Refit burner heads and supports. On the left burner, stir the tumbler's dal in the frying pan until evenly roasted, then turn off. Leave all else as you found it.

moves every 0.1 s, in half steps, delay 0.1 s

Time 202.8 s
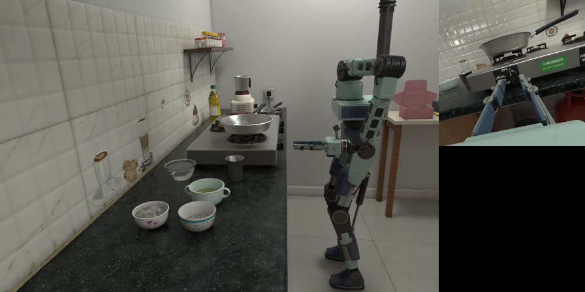C517 R588605592402499521521500598040e668519563

hold
R477502503
R453506506
R445506509
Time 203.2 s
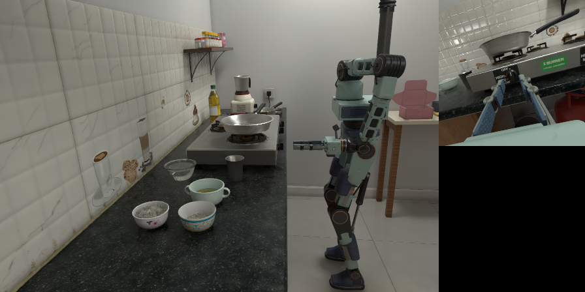C517 R586605592402500521521500598040e667519563

R452504509
R458502509
R463502509
R476500505
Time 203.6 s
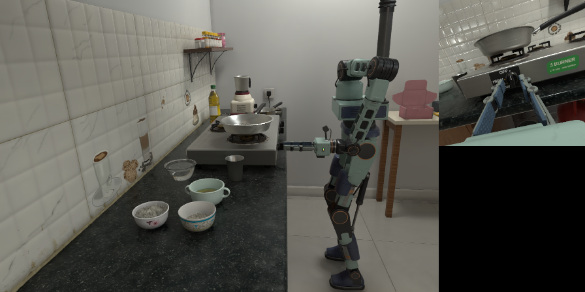C517 R575606594402500521521500598040e661521563

hold
hold
R502500499500500500468
hold
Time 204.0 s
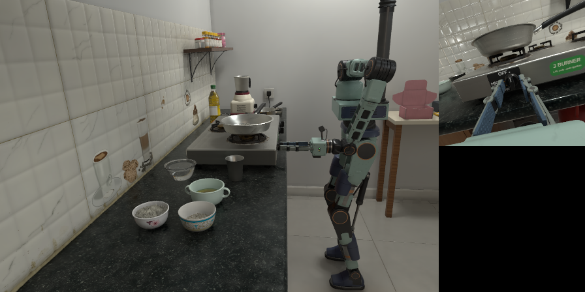C517 R572606595402500521521500598040e660522563

hold
hold
hold
hold
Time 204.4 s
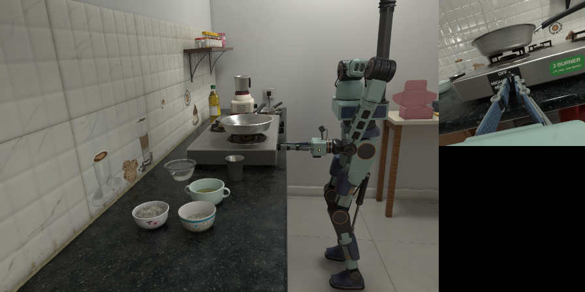C517 R572606594402500521521500598011e660522563

R500500500
R500500500500500500496
R500500500500500500504
hold
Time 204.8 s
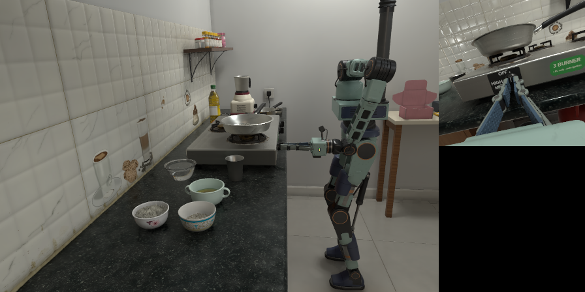C517 R572606594402500521521500598011e660522563

hold
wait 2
R500500500526500494500
R500500500549500488500
R500500500561500486500
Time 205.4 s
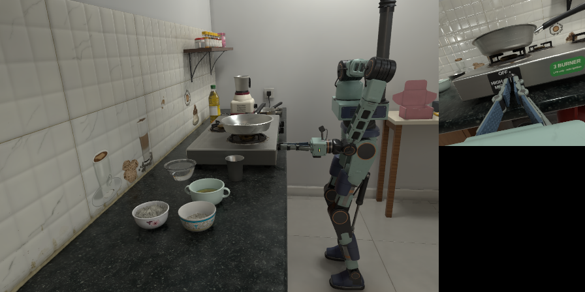C517 R572606594402500521521493598011e660522563

R500500500565500484500
R500500500571500484500
R500500500575500482500
R500500500579500481500
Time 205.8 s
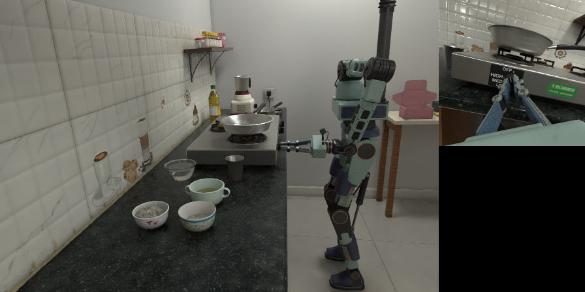C517 R572606594402500521518446583011e659522563

R500500500585500480500
R500500500585500480500
R500500500585502480500
R500500500583502481500
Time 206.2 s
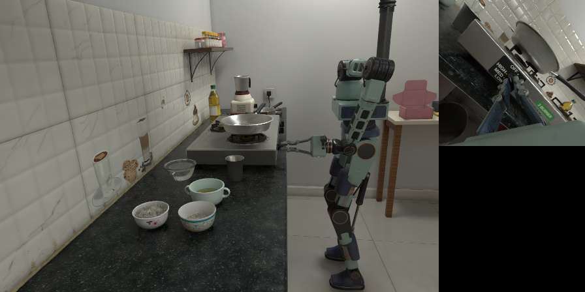C517 R572606594402500520508407537011e658522563

R500500500577502483500
R500500500571502484500
R500500500569502484500
R500500500564500487500
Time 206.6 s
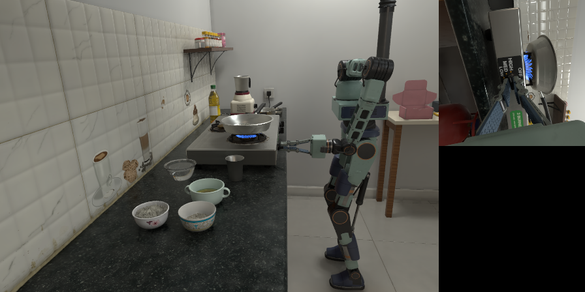C517 R572606594402500520496402480011e658521563

R500500500557500487500
R500500500534500493500
R500500500512500497500
hold
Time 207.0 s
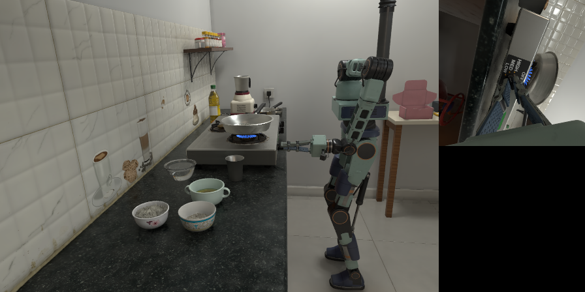C517 R572606594402500520488418445011e657521563

hold
R500500500502500499529
hold
hold
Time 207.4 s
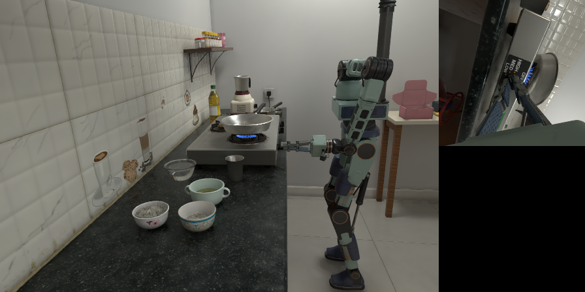C517 R572606594402500520488418443016e657521563

hold
hold
hold
R516498496
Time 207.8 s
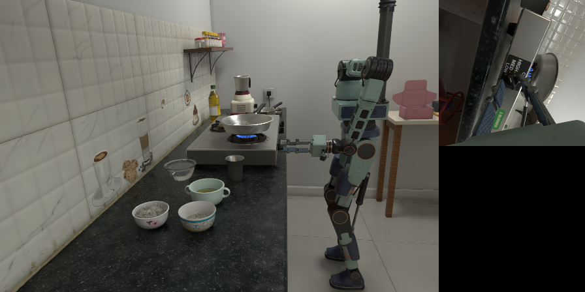C517 R572606594402500520488419443040e657521564

R544496491
R562478488e545472499
R559448486e541444505
R543420489e531414513
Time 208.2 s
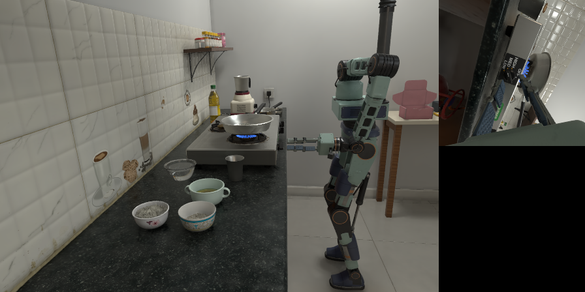C517 R582602592402500520488419443040e662518563

R520402496
R502396499
R497394499
R498392501
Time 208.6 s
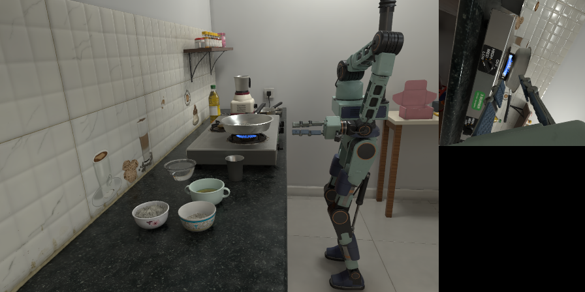C517 R586581591402501520487419443040e667497568

R500396500
R498406501
R498422501
R500448500
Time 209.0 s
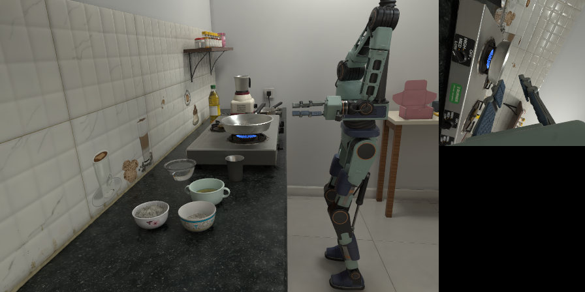C517 R586560592402501520487418444040e667474580

R499478498
hold
hold
hold
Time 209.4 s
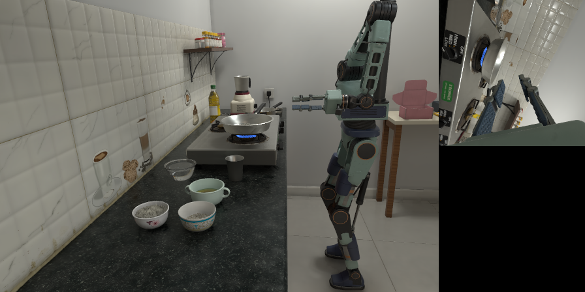C517 R585555591402501520488419443040e667468585

B500501500
B500505500
B500510500
B500515500
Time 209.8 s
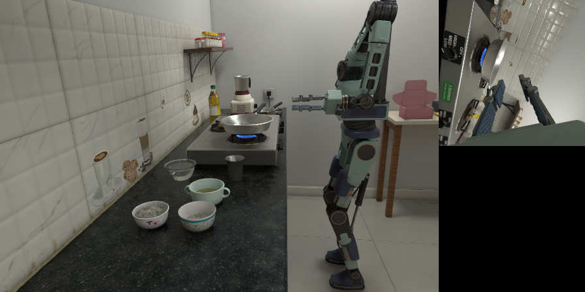C517 R585555590402500520488418443040e667469584

B500520500
B500524500
B500528500
B500531500
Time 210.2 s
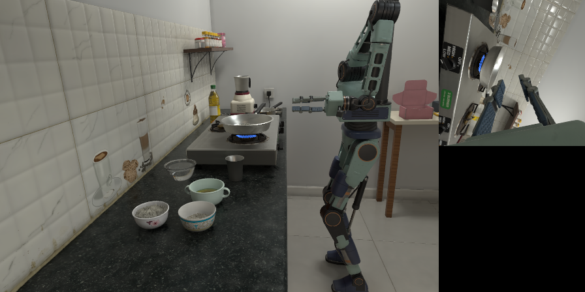C517 R583555581402500520488418443040e665469576

B500534500
B500536500
B500537500
B500537500
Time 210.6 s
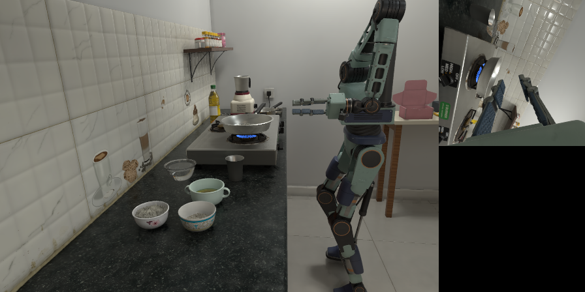C517 R580555567402500520488419443040e662469562

B500537500
B500535500
B499533500
B499531500
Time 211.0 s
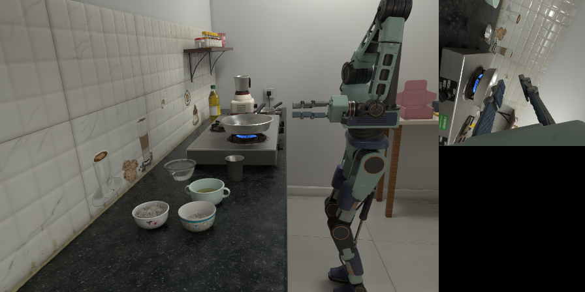C517 R577555552402500520488419443040e659469547

B500528501
B500524501
B500519500
B500514499
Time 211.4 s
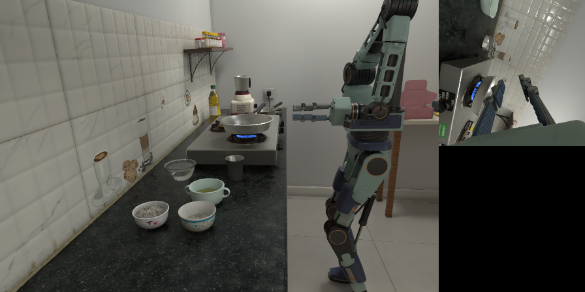C517 R574555540402500520488419443040e656469534

B500509500
hold
hold
hold
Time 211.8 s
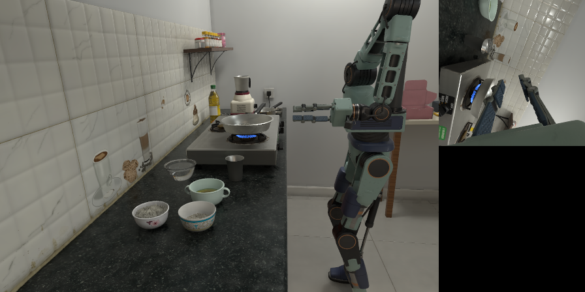C517 R574555537402500520488419443040e655469530

hold
hold
R496472512498506501494
R492448529494514500500
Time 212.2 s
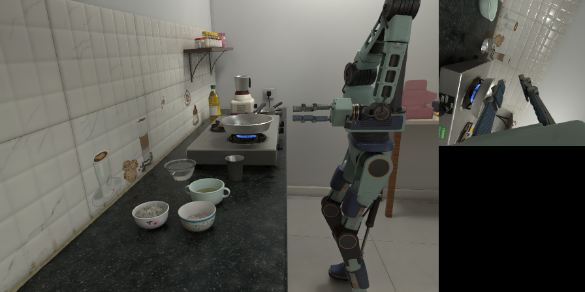C517 R574555537402500521488419443040e656469530

R483458559487530501500
R477482585483546501500
R473498598479554502500
R474500606477556503500
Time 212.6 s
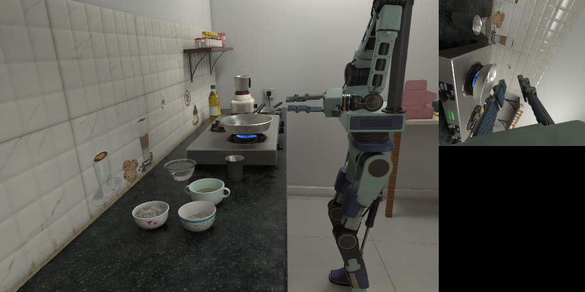C517 R570547551411504545475413457034e651461538

R476500611476560504500
R482500609476562504500e451492522
R491500605474562504500e452492524
R499500598474562506500e451490529
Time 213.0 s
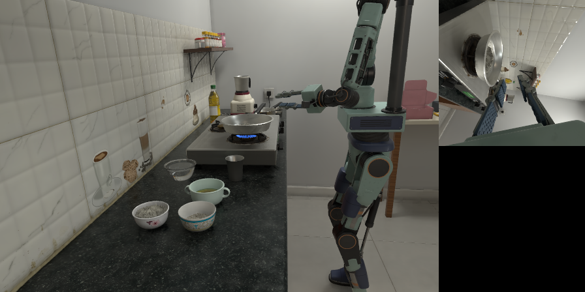C517 R565548575439513578465407488034e640460542

R506500595475562508500
R511502586476560510500
R516500580477562512500
R516500576477562512500
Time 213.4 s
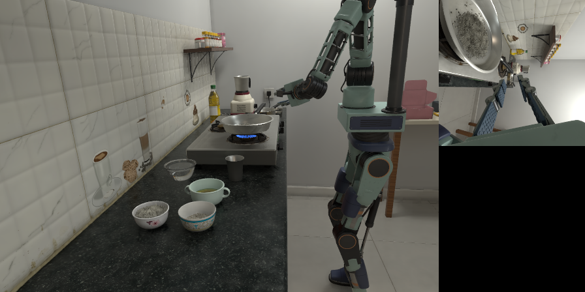C517 R566548595478527594473406521034e629457549

R515502569477562512500
R518502564477562514500
R518502555480562515500e459500536
R516502550481562516500e463500537
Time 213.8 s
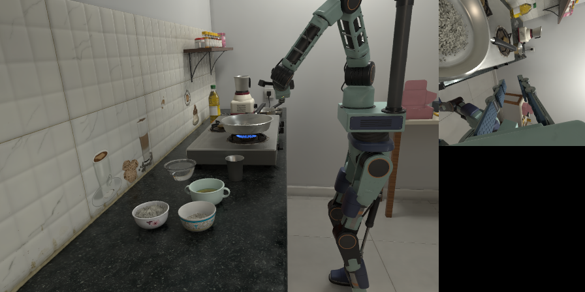C517 R570548609519543588497410544034e619456558

R513500547481562516500e461500542
R510500546482562518500e461500548
R505502543482562520500e462502550
R500502541482560520500e465504551
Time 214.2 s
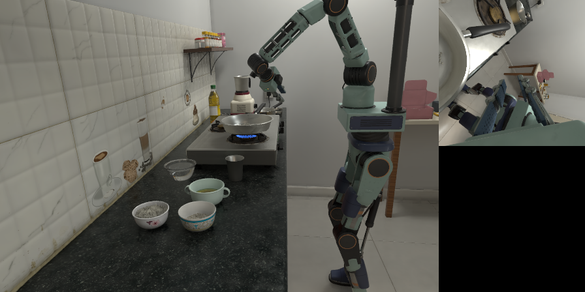C517 R572548619549559564532419550034e610456567

R493502542482562520500e464506554
R489502541485560521500
R486500545488562522500
R483500548488562522500
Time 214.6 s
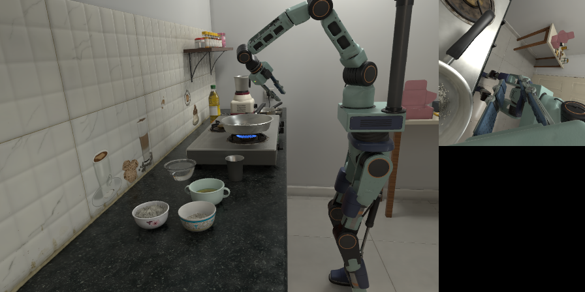C517 R570548629560574530564433537034e603457578

R480502556486562523500
R479502558488556524500
R486500540493536516500e487508538
Re494504507
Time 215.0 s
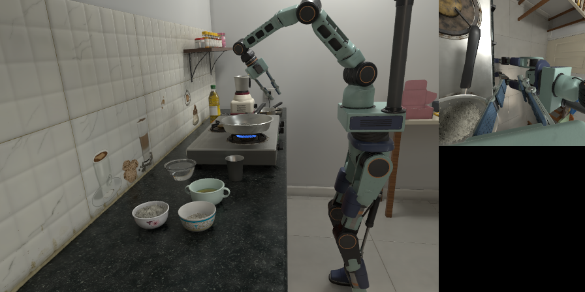C517 R566548641553585497585447509034e597459594

hold
hold
hold
hold
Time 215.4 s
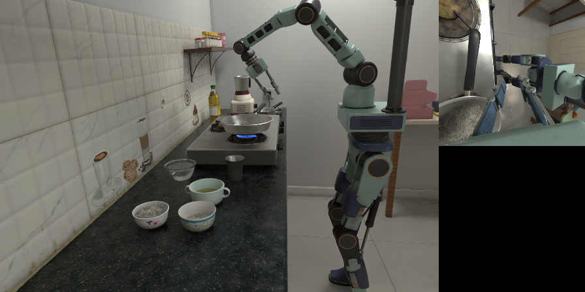C517 R566549641552585496585448508034e596460595

R500500500
R501500502
hold
hold
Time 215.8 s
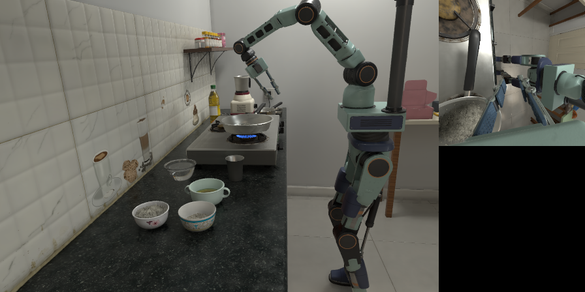C517 R566549641552585496585448508034e596460595

hold
R488500533496526510500
R475502566493552520500
R475502592491562525500
R478500595492564527500
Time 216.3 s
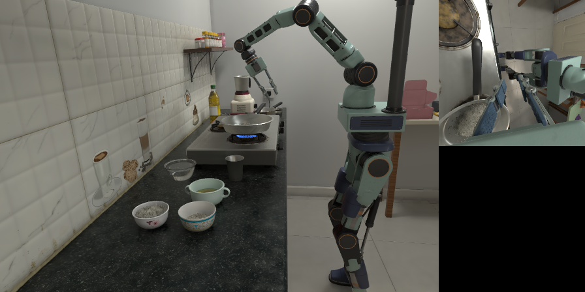C517 R563549648544588485589454493034e594461602

R482498598494562528500e504514583
R488500609494560528500e508516583
R494502613496556528500e516514582
R502500611497552525500e520514576
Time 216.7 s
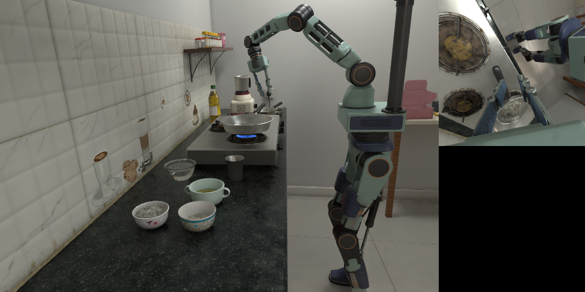C517 R560549669515593466584470455034e594465620

R507498607499548524500
R512500609499548524500
R519500609501546523500
R526500606503544523500e532510558
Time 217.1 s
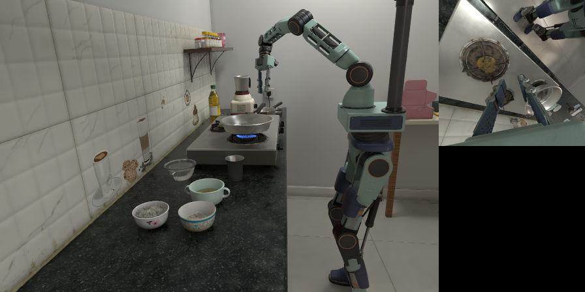C517 R561548693485592464566482427034e599468637

R534498605502542521500e533512554
R542500602502540521500e536512552
R547500600502538521500e541508548
R553500597504538520500e542508545
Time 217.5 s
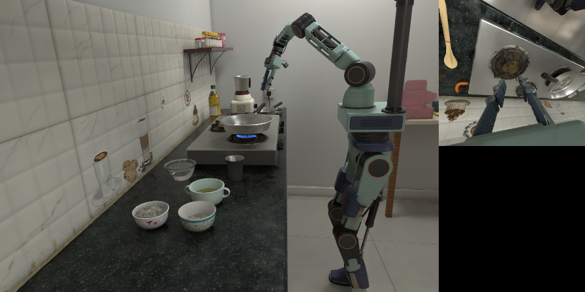C517 R568548716461588472543491410034e607471649

R556498594503536518500e541510542
R558500593505534517500e543514541
R559508591505534517500e543516541
R560520588504532516500e541522542
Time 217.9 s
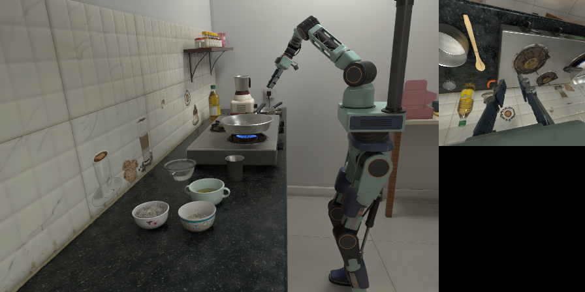C517 R580548737443581487518497402034e616474660

R556538583504530516500e537530543
R549558573503528514500e530538542
R539578559503522512500e522544538
R528592542503516507500e514548535
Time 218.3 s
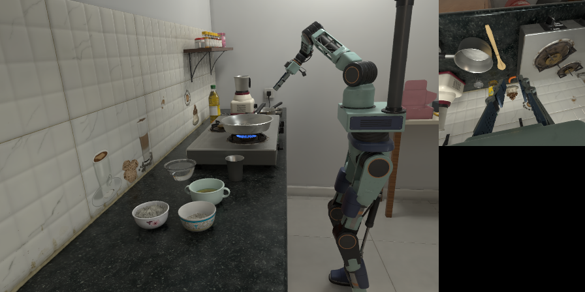C517 R592556755433574503496500400034e625481669

R517604525502510506500e508550529
R507604512501506502500e502550525
R504588505e499544520
R500568500
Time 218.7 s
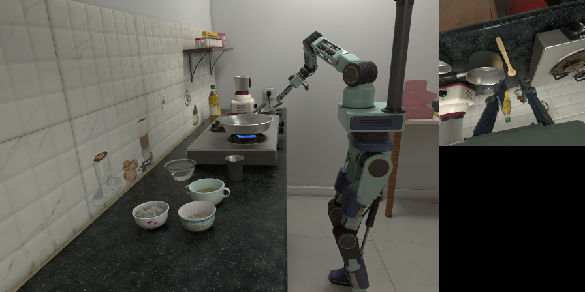C517 R596577761430571509488500401034e627492677

R499538498
hold
hold
R500498500
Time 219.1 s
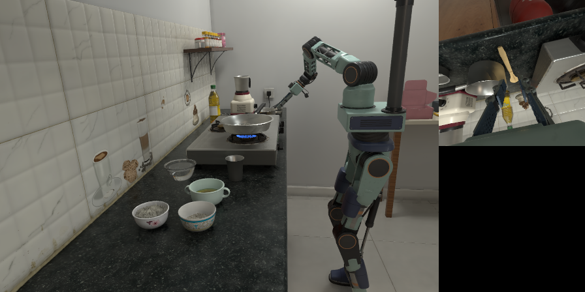C517 R596587761430571509487500401034e627497679

R499504503
R498528512501498502500
R495556519501496502500
R490574517
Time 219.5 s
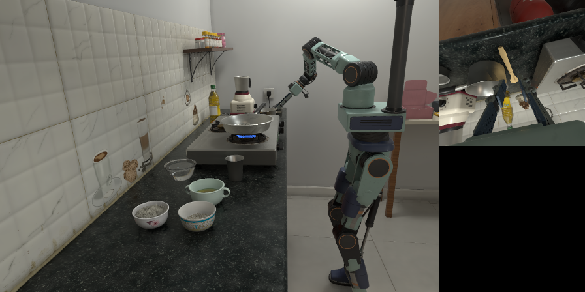C517 R596589762430571509488501401034e628500680

R481576508
R479574502
R482570503e494552507
R484558502e493546505
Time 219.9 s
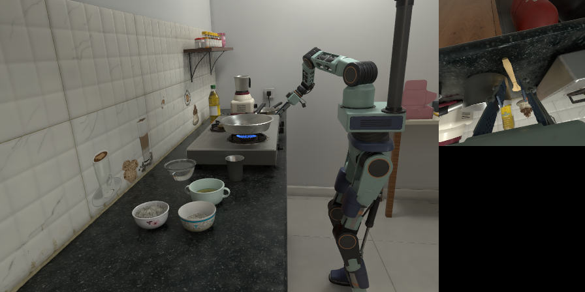C517 R593605765430571508490500401034e630512684

R485542500
R492520501
hold
hold
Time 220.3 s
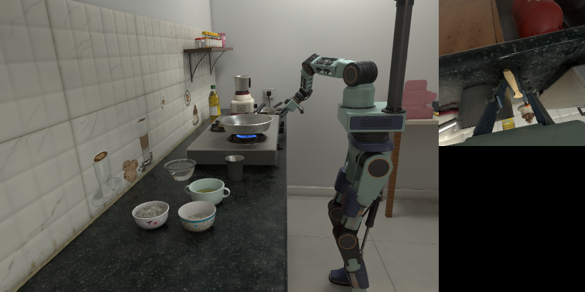C517 R590613765429570508489501401034e629520685

R498506501500500500490
R498506501500500500490
R498506501499500498490
R499506498499500498475
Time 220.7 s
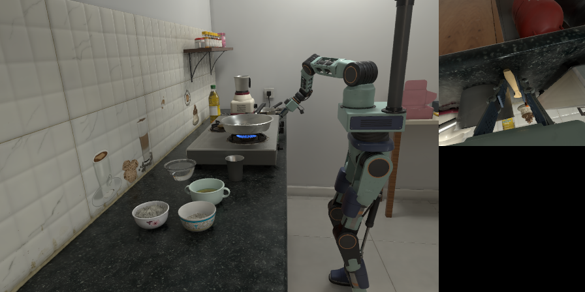C517 R590613765429570508489501401025e629520685

hold
hold
hold
hold
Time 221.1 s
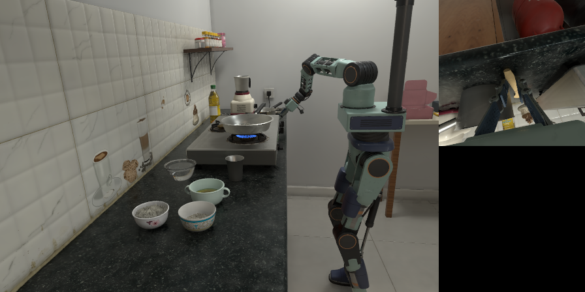C517 R590613765430570508489501401021e629520685

hold
hold
R501480497
R501450497
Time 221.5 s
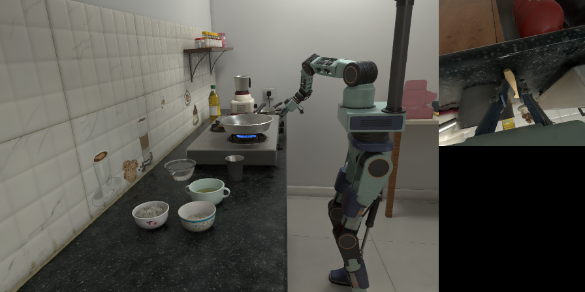C517 R590613765430570508489501401020e629520685

R498414501
R500398500
R500392500498500501500e492436481
R499390498e492440480
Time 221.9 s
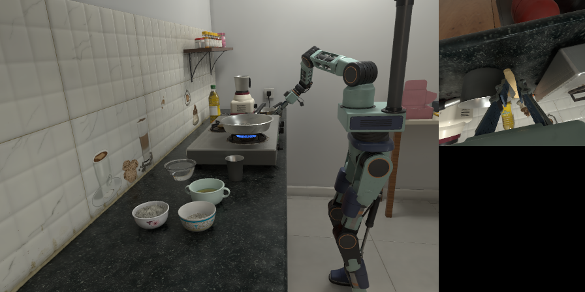C517 R590598765430571509489501401020e627508682

R497390493500498500500
R494396479501496497500
R485414452503490490500
R478438425505486485500
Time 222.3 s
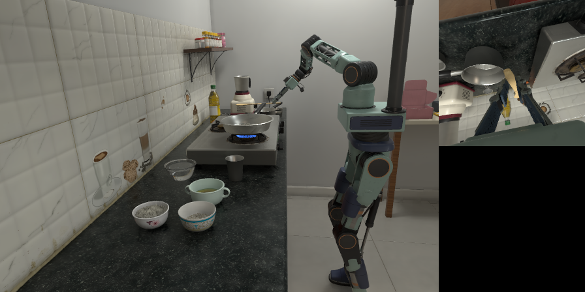C517 R589574763430571508490501401020e625493676

R470456406508482482500e445422423
R470464400507480480500
R468464401506480478500
R471458404506482478500
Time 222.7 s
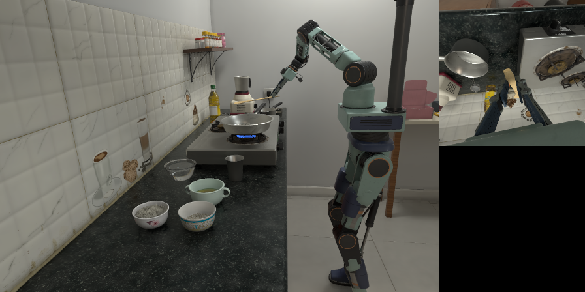C517 R584563744439579505502507400020e615476660

R472450406505482481500
R472444410505482481500e485446411
R473442414505482481500e489452409
R473440414506484482500e500454411
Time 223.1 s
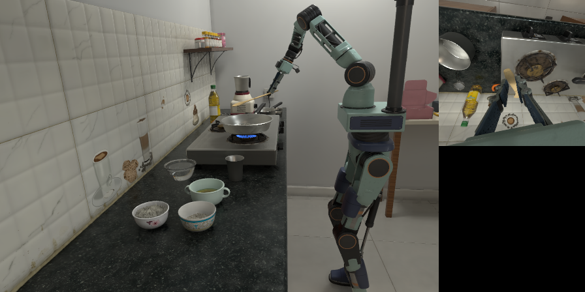C517 R578552724451587502515511402020e610461640

R474436416506484482500
R475436417506484482500
R472434416503484481500
R473434414503484481500
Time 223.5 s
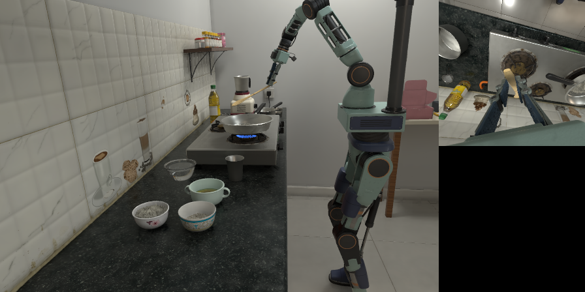C517 R572539706463593502528514405020e613451621

R474434416506484482500e527474433
R472436416506484482500
R471438413506482482500
R471440413505482481500
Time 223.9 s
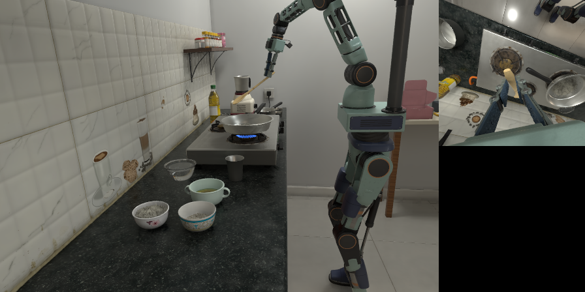C517 R567525688475597503540513409020e619445606

R472446410505484481500e522490459
R470450406507484480500e516494459
R469458403507482480500e508498462
R468464401507480480500e498502464
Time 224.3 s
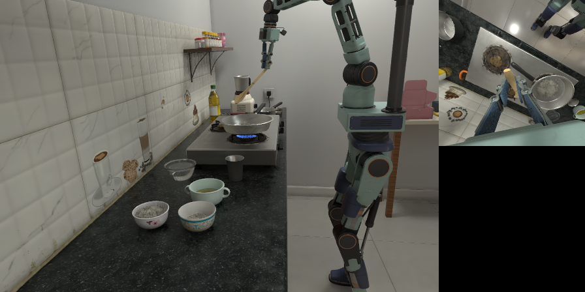C517 R561513668489599506553511416020e626442597

R468468401507482480500e489506463
R468470401507482480500
R467474399506482478500
R468478401506482478500
